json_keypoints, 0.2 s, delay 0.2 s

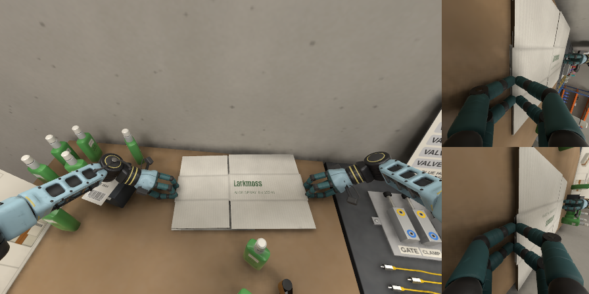R 482 -310 18, 0 76 -65, -1 65 76, 0, tips 19 -6 130, 19 7 130, -19 2 129, -19 -10 130. L 478 166 18, 1 -77 -64, 1 -64 77, 0, tips 18 6 130, 19 -7 130, -19 -6 130, -19 8 130. Base. Head 0 49. Camera 132 0 649, 66 0 -75, 0 -100 0
{"right": {"points": [481.7, -402.0, 96.0, 481.6, -316.9, 10.8, 481.5, -303.9, 26.1], "thumb": [18.8, -6.1, 130.2], "index": [18.6, 6.8, 129.9], "middle": [-18.6, 2.3, 128.6], "ring": [-18.6, -9.6, 130.5]}, "left": {"points": [477.3, 258.1, 95.0, 478.1, 159.8, 25.5, 477.9, 172.6, 10.2], "thumb": [18.5, 6.4, 130.2], "index": [18.6, -7.0, 130.2], "middle": [-18.6, -5.9, 130.3], "ring": [-18.6, 7.8, 130.1]}, "base": [0.0, 0.0, 0.000], "head": [0.001, 0.850]}

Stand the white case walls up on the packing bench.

{"right": {"points": [478.0, -395.1, 105.8, 476.8, -307.9, 22.7, 476.7, -295.4, 38.3], "thumb": [18.8, -1.5, 128.0], "index": [18.6, -0.2, 126.9], "middle": [-18.6, -1.0, 127.8], "ring": [-18.6, -1.7, 127.1]}, "left": {"points": [472.6, 249.6, 105.9, 473.1, 150.1, 38.1, 472.9, 162.7, 22.5], "thumb": [18.5, 3.4, 130.2], "index": [18.6, -4.2, 128.7], "middle": [-18.6, -0.9, 129.5], "ring": [-18.6, 4.8, 128.9]}, "base": [-0.1, 0.0, 0.000], "head": [-0.001, 0.850]}
